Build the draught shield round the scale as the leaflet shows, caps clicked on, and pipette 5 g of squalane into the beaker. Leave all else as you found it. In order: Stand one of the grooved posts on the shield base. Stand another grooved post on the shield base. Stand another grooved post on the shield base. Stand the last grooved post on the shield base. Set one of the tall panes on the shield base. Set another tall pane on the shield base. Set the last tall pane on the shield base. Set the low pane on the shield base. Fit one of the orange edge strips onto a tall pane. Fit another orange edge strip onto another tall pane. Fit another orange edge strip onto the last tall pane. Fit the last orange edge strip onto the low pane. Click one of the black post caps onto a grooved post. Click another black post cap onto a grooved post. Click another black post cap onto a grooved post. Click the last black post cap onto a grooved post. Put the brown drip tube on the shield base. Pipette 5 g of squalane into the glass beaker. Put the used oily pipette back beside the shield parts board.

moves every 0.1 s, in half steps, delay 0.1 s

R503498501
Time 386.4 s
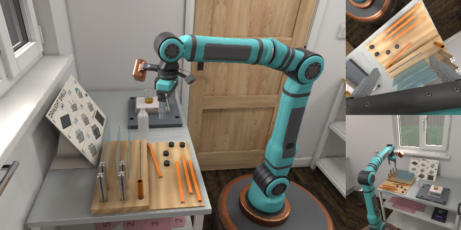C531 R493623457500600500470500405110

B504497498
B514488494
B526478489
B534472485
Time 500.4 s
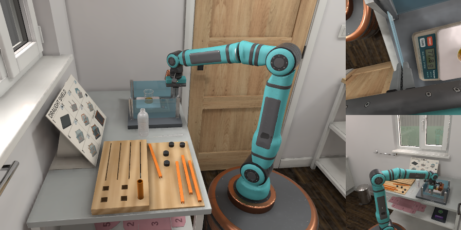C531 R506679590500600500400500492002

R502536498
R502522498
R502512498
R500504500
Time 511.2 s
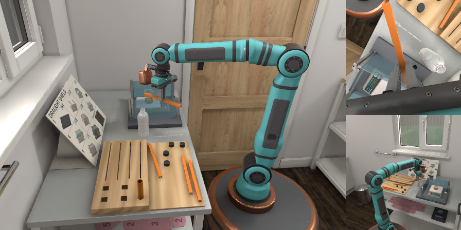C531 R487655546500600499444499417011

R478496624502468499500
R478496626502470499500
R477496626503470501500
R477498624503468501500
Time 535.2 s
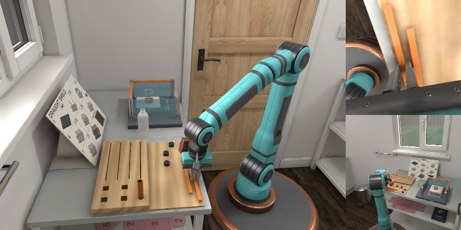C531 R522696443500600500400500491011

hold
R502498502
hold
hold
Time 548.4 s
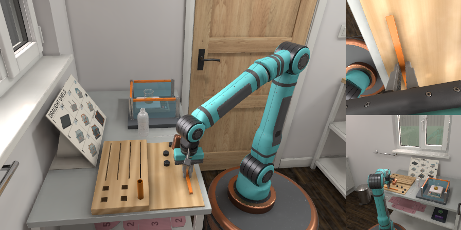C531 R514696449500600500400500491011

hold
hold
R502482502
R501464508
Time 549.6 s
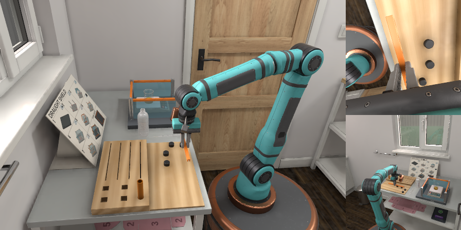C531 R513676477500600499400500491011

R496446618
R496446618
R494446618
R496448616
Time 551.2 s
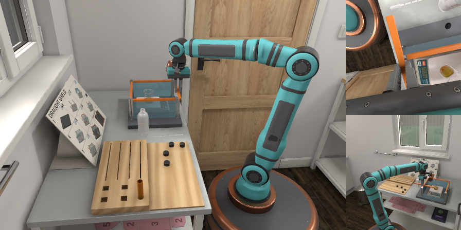C531 R508654570500600499400500491011

R494506620
R495514604
R496522570
R499526536
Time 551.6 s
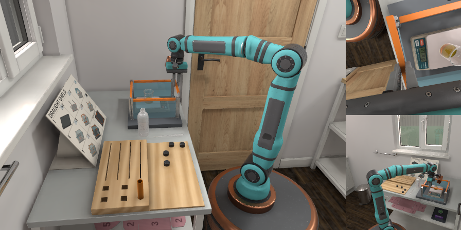C531 R507656588500600499400500491011

R499520512
hold
hold
hold
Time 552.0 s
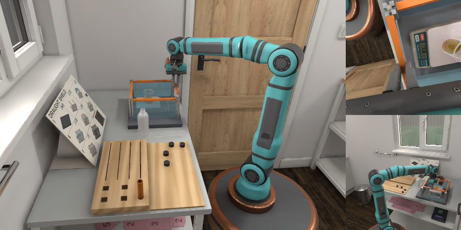C531 R506659591500600500400500491011

hold
hold
hold
R502498496
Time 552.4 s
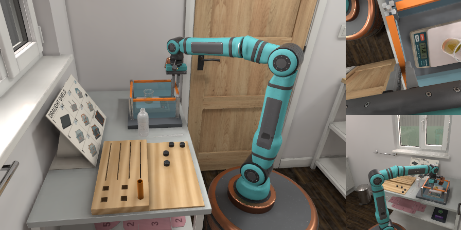C531 R506659591500600500400500491011

hold
hold
hold
hold
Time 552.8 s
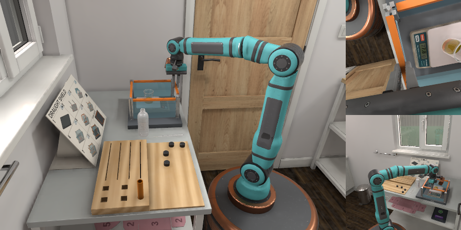C531 R506659591500600500400500491011

R500502498
R500506498
R500510498
R502510498
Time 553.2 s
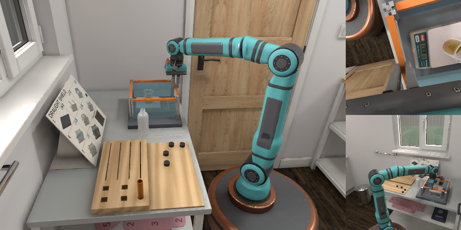C531 R506660591500600500400500491011

R502510498
R502510498
hold
hold
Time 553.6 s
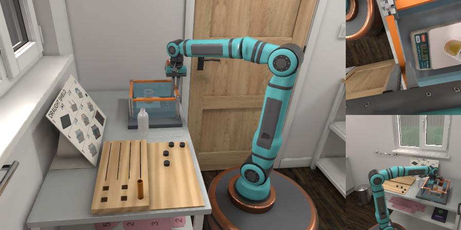C531 R506663590500600500400500491011

hold
R502516498
R502536500
R500554500
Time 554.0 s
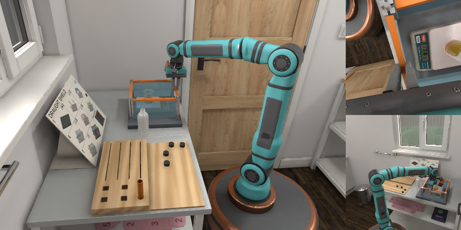C531 R506666590500600500400500491011

R500562500
R502566498
R502562498
R502548498
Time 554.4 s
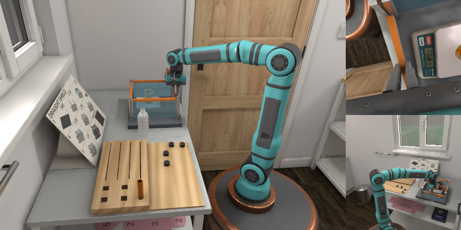C531 R506676591500600500400500491011

R502532498
hold
R500504498
R500498498
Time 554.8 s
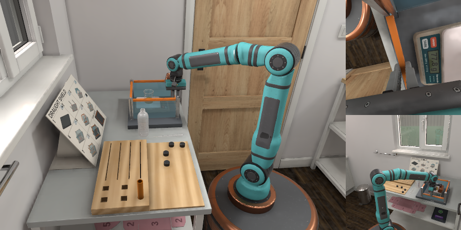C531 R506682591500600500400500491011

hold
hold
R502500498
R502504498
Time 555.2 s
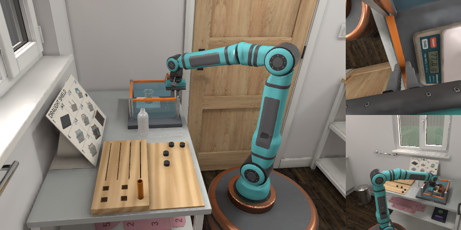C531 R506682590500600500400500491011

R502510500
R500512500
R500512498
R502510498
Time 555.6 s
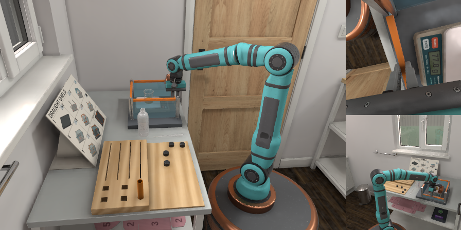C531 R506685591500600500400500491011

R502506498
hold
hold
R502500498500500500510
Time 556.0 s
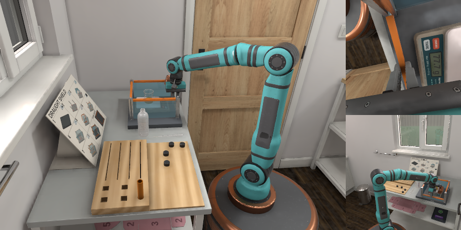C531 R506686591500600500400500491011

R502498498500500500509
hold
hold
hold
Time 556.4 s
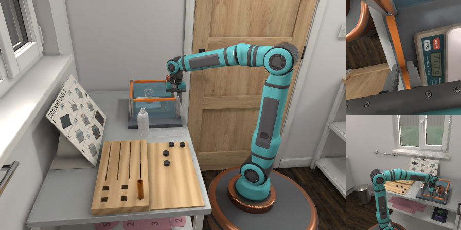C531 R506686590500600500400500491020

hold
hold
hold
R500480498
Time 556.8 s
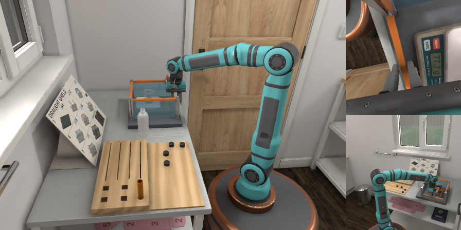C531 R506686590500600500400500491020

R501462494
R500436480
R499418464500500500503
R497406444
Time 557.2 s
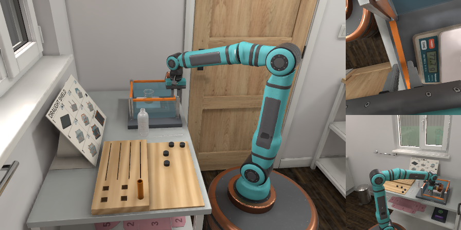C531 R506678589500600500400500491020

R496404427500500500504
R494410415
R494420405500500500506
R493444395
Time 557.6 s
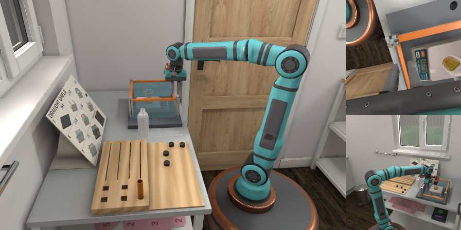C531 R505661575500600501400500491025

R494470389
R494498393
R495516401
R496528413
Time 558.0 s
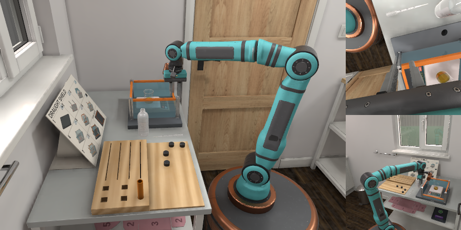C531 R503657554500600501400500491026

R495532425498500500503
R496534431
R496534435
R498534436
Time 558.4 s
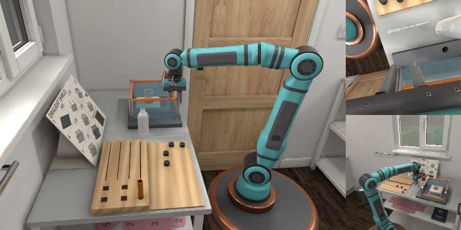C531 R502662542501600501400501491029

R496534437
R498536438
R498534438498500502504
R498534438
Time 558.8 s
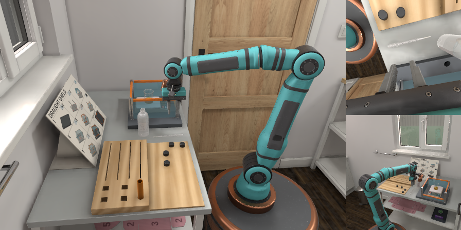C531 R501670529500600500400500491033

R498532438
R495534437500500500500
R497534438
R497534438
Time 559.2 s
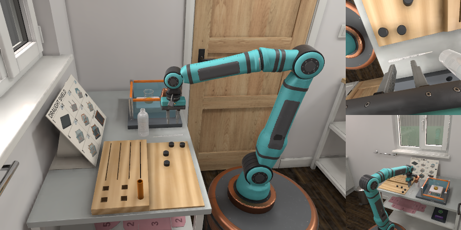C531 R501676519500600500400500491033

R498534438500500500503
R498532438
R497530442
R498524454498500502500
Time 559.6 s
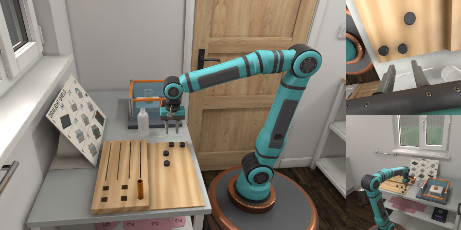C531 R500682507500600501400501491036

R499516468
R499506484
hold
hold
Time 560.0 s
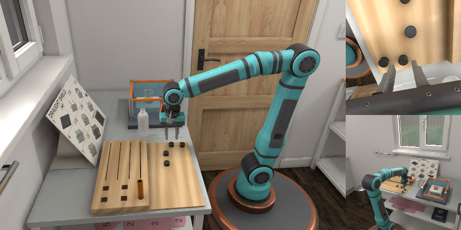C531 R499686501500600500400500491036

R502498500
hold
hold
hold
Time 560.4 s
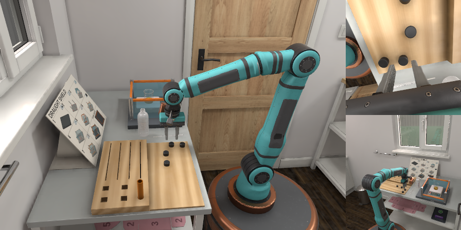C531 R499686501500600500400500491036

hold
R502498502
hold
hold
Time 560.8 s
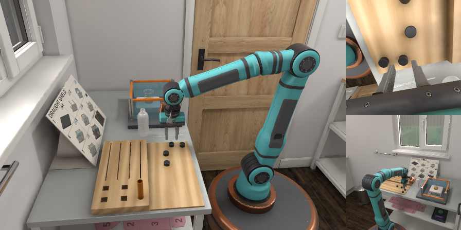C531 R499686502500600500400500491036

hold
R502510500
R502524500
R502538500
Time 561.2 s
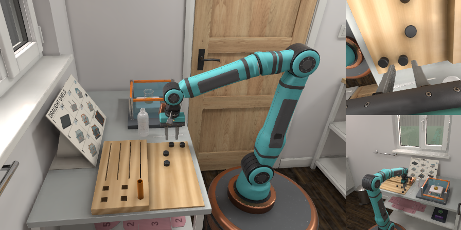C531 R499688502500600500400500491036

R502544500
R504538500
R502526500
R502512500
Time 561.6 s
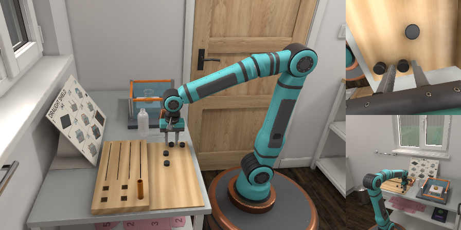C531 R499694502500600500400500491036

R502504500
hold
R502498500500500500464
hold
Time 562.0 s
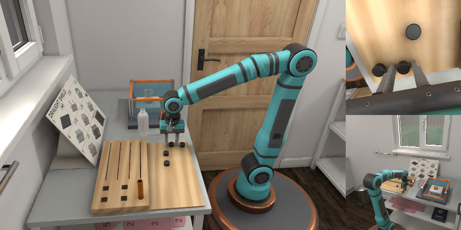C531 R499696502500600500400500491025

hold
hold
hold
hold
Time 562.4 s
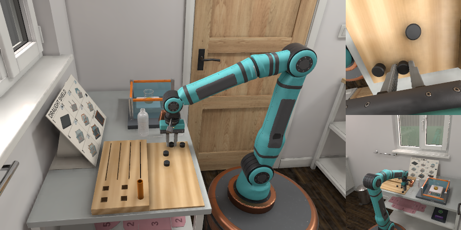C531 R499696502500600500400500491024

R502482500
R500466502
R495442516
R487426531
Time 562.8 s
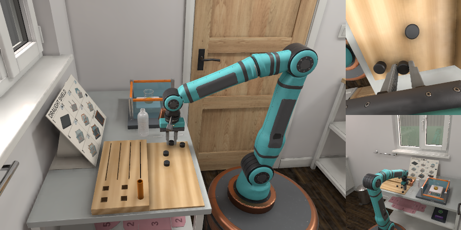C531 R499692502500600500400500491024

R475414554
R466414571
R461418583
R458422587
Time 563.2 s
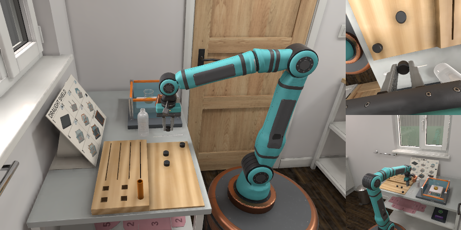C531 R494677512500600499400500491024

R458426591
R456432595
R454436596
R454440596
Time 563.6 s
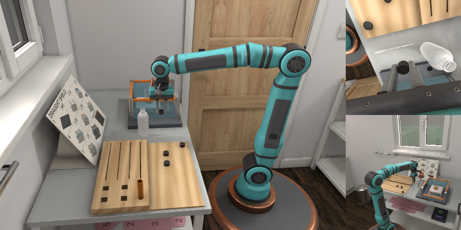C531 R486664529500600499400500491024

R451454600
R449470606
R446484610
R446490612
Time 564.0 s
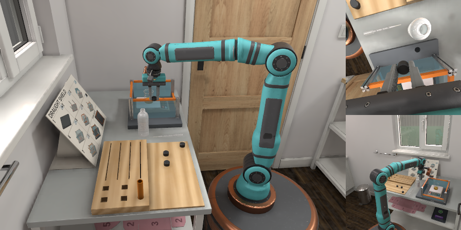C531 R476656548500600499400500491024

R448490610
R448490610
R448490610
R446492612
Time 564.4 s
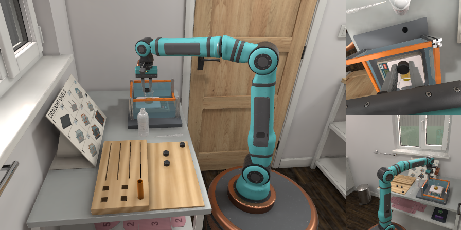C531 R466655569500600499400500491024

R446492610
R446492610
R448490610
R446490610
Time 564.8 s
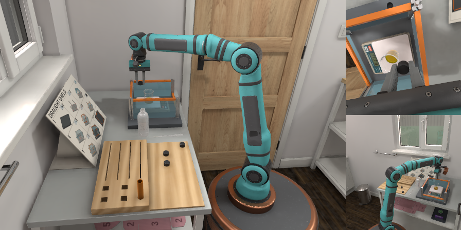C531 R456653589500600499400500491024

R448490610
R449492608
R451498600
R456508587
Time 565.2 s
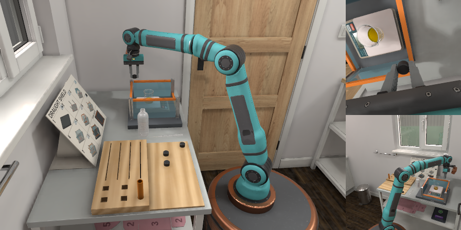C531 R446652610500600499400500491024

R471518558
R487524529
R499516506
hold
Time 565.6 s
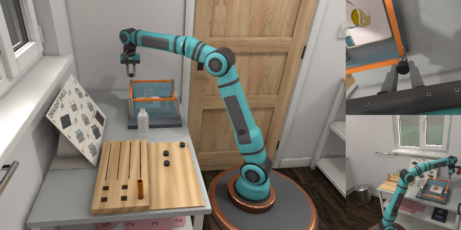C531 R441656620500600500400500491024

hold
hold
R500498498
hold
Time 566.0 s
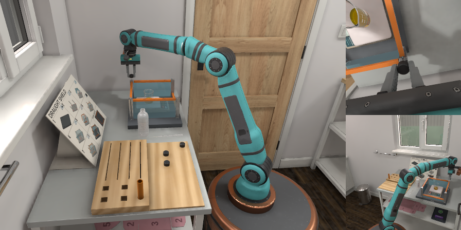C531 R441656620500600500400500491024

R500496496
R500496496
hold
hold
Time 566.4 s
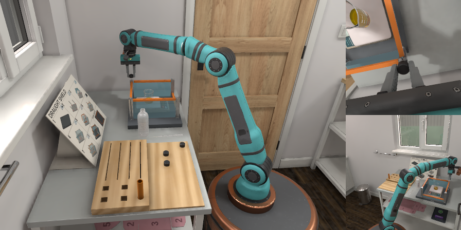C531 R441656620500600500400500491024

R500498498
R500502496
R500506496
R502510496
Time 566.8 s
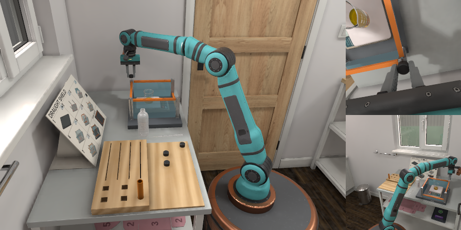C531 R440657620500600500400500491024

R502510498
R502510498
R502510498
R502510498
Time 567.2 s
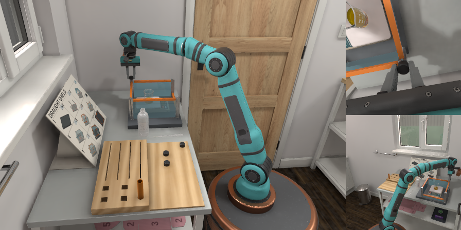C531 R441659620500600500400500491024

R500510498
R500510498
R500510498
R500516498
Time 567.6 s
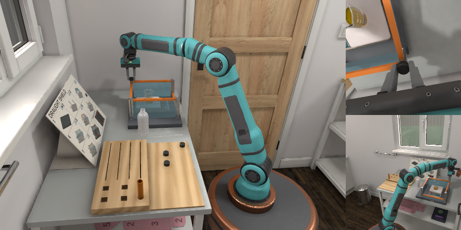C531 R441661620500600500400500491024

R500520498
hold
R500498498
hold
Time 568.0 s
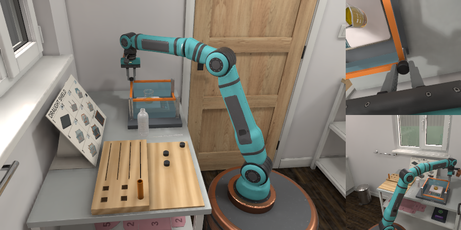C531 R441661620500600500400500491024

hold
hold
hold
hold
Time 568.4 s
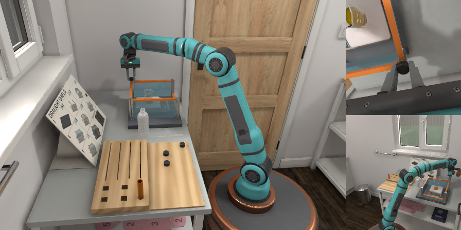C531 R441661620500600500400500491024

R502498498500500500512
hold
hold
hold
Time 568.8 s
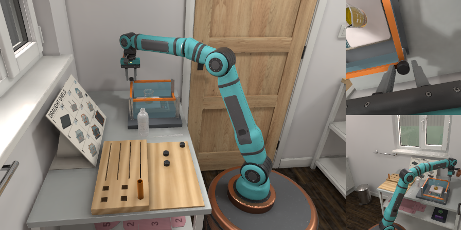C531 R441661620500600500400500491036

hold
hold
R500484498
R503470494
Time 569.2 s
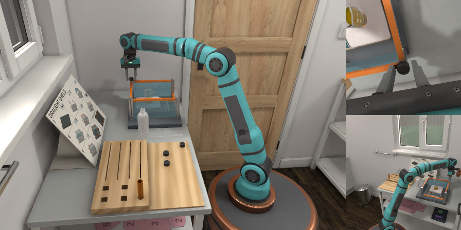C531 R441661620500600500400500491036

R512456479
R526454458
R544466430
R556484409
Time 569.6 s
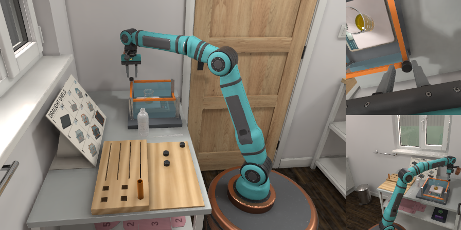C531 R443654615500600500400500491036

R563500395
R564504391
R566506393
R564506393
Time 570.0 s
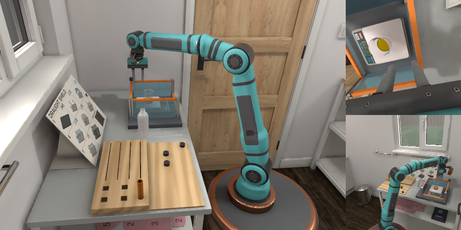C531 R455654597500600500400500491036

R565508395
R566506393
R565506395
R564506393
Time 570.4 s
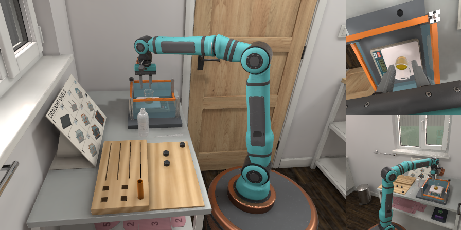C531 R468656575500600500400500491036

R564508395
R563510399
R558514407
R552518416
